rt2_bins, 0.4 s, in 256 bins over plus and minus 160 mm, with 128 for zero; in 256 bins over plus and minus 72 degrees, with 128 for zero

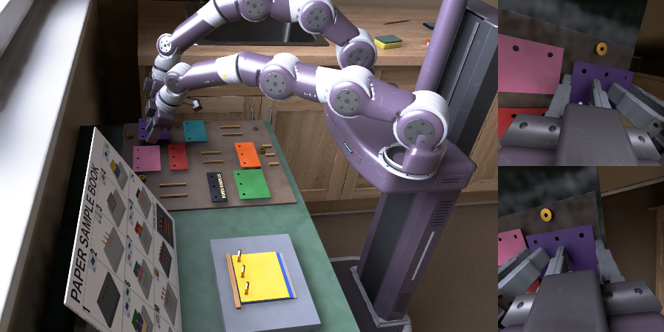R 626 -280 841, 28 20 -94, -1 -98 -22, 45. L 628 -192 841, 35 -27 -90, 1 -96 29, 32. Base. Camera 623 941 1555, -20 -79 -59, -98 19 8

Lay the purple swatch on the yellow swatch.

0 116 157 153 128 128 128 136 116 156 153 128 128 128 171 128 128 128
